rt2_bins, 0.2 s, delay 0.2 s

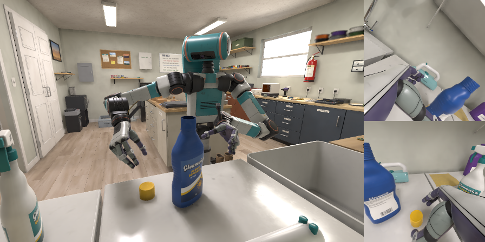R 416 -450 117, 30 49 -82, 86 -51 1, 68, tips 15 6 122, 24 89 123, 6 89 123, -9 32 78, -18 32 70. L 463 -185 160, 37 -91 -17, -93 -38 0, 93, tips 15 9 122, 21 -102 119, 4 -104 123, -13 -104 120, -28 -101 99. Camera 950 -499 368, -91 34 -24, 35 94 0

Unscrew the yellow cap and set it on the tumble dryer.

0 128 128 128 128 128 128 69 128 128 128 128 128 128 128 128 128 128 128 128 128 128 128 128 128 128 128 128 128 1 128 128 128 128 128 128 128 128 128 128 128 128 128 128 128
